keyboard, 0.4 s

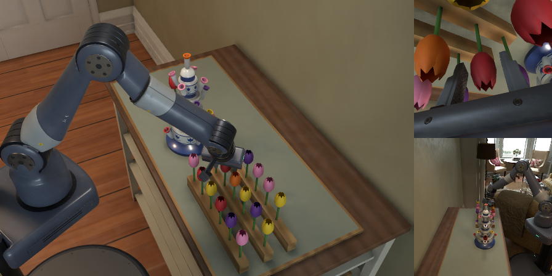R 52 933 833, 11 91 39, -96 -1 29, 46. Base. Camera 1075, 0 70 71, 100 0 0

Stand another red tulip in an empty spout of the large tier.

> x23
